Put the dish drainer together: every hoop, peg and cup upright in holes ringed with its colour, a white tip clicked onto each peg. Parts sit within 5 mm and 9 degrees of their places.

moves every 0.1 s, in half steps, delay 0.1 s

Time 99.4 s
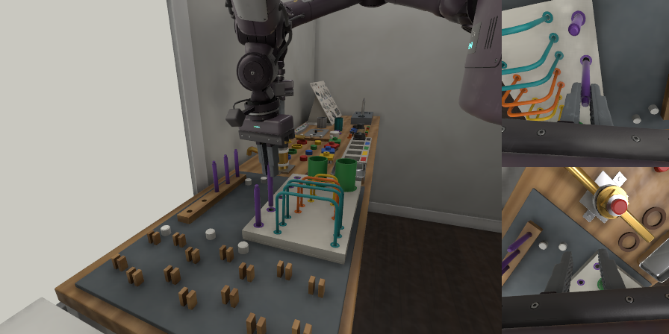C519 R516537455500600499595500532031e588445454 L508552384509599511424500565010e498459305

L501510497
L501510497
L503512496
L503516496
L501518497
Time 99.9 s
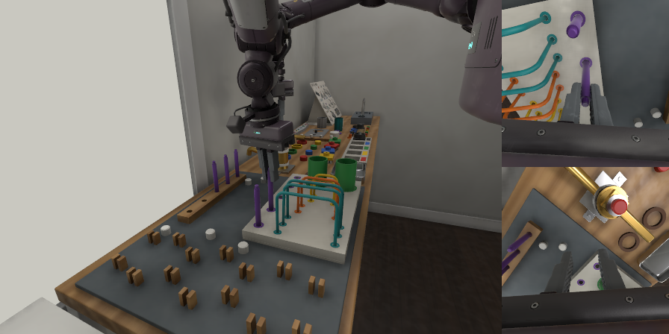C519 R516537455500600499595500532031e588445454 L508555384509599511424500565010e498461306

L501516497
L501508497
L501502497
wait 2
L501498497500500500513
hold
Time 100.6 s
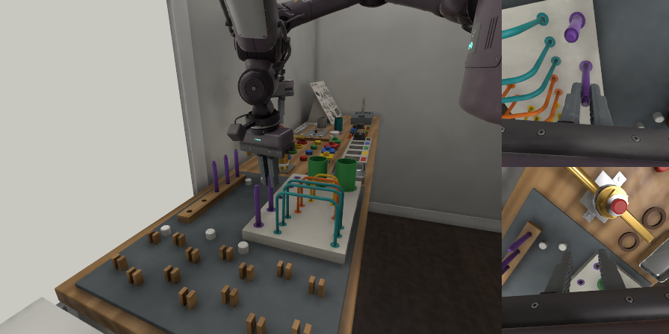C519 R516537455500600499595500532031e588445454 L508558384509599511424500565010e498463307

hold
hold
hold
hold
R494500492500504500500 L501490497
R481502480500512500500 L501472497
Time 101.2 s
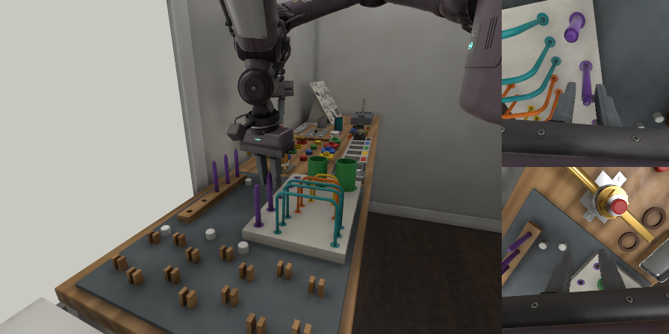C519 R516537455500600499595500532031e588445454 L508558384509599511424500565023e498463307

R466504463496524502500 L501446497500500500517
R450508449493540504500 L500420496e507456492
R439510439493550504500 L491408487e509446482
R432512433492554502500 L477408467496500502500e511442472
R431512431489556501500 L460428446495500503500e513442463
